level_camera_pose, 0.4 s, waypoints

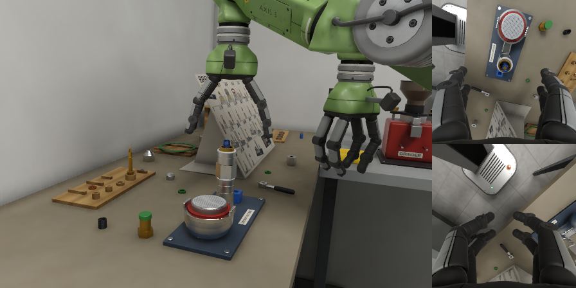R 240 166 593, 0 100 0, -91 0 -41, 31, tips 18 -23 146, 18 24 147, -18 24 147, -18 -24 147. L 29 110 627, 0 100 0, -99 0 12, 126, tips 19 72 148, 18 -73 147, -18 -73 147, -18 73 147. Base. Camera 287, 1 22 97, 100 -3 0
R560542398500600500409500459031t500500500i500500500m500500500r500500500 L507528407500600500401500512126t500500500i500500500m500500500r500500500 B500500500

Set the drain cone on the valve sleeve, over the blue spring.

L507526407500600500400500510118t500492499i500507499m500507499r500493499
